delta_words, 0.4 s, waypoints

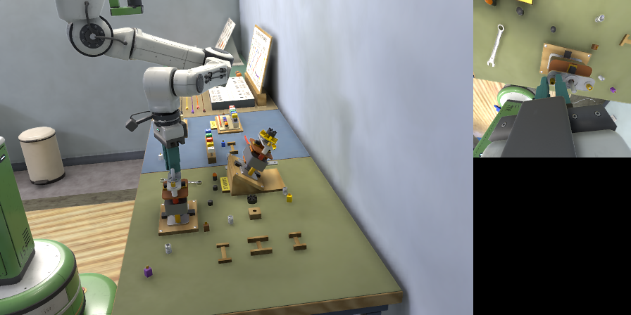R -196 472 1041, 0 100 0, 49 0 -87, 16. Base. Camera 608, -2 40 92, 100 6 0

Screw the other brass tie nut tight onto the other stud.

R up 1 away 1 close 16 B500500500
